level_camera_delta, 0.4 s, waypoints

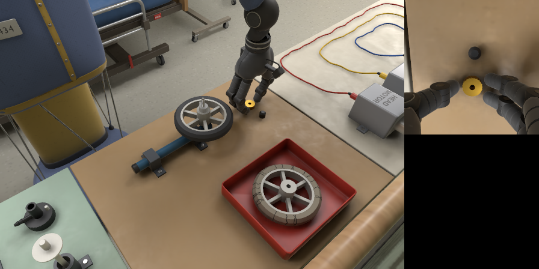R 124 602 654, 0 100 0, -79 0 -61, 36, tips 0 -30 176, 15 28 178, -15 29 178. Camera 1384, -2 75 66, 100 2 0

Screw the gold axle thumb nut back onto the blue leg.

R500501500500500500488t500506500i500493500m500493500
